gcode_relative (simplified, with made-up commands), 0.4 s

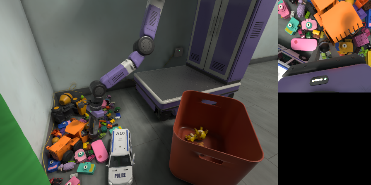R 803 213 77, 25 11 -96, 42 -91 1, 36. Camera 782 850 690, -33 -79 -52, -92 38 1

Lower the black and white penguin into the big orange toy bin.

G91 G1 X-11.5 Y-4.7 Z45.4 A0.0 B0.0 C0.0 S26.4
